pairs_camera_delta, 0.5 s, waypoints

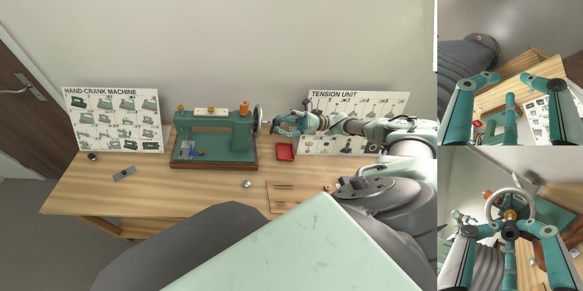R 233 -92 685, -100 -3 2, 0 64 77, 26, tips 0 -21 146, 18 11 146, -18 11 146. L -439 177 238, 0 62 78, -100 -3 3, 40, tips 0 28 146, 24 -14 147, -24 -14 146. Base. Head -28 51. Camera 695, 0 -62 -78

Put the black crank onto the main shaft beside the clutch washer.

R: position x=-15 y=+0 z=-1 rotation rx=-0.6 ry=+0.0 rz=+0.0 grip=-15 thumb thumb_x=+0 thumb_y=+14 thumb_z=-7 index index_x=-19 index_y=-11 index_z=-10 middle middle_x=+19 middle_y=-11 middle_z=-10 | L: thumb thumb_x=+0 thumb_y=-1 thumb_z=+0 index index_x=+0 index_y=+0 index_z=+0 middle middle_x=+1 middle_y=+0 middle_z=+0 | base forward=+0 left=+0 turn_left=+0.0
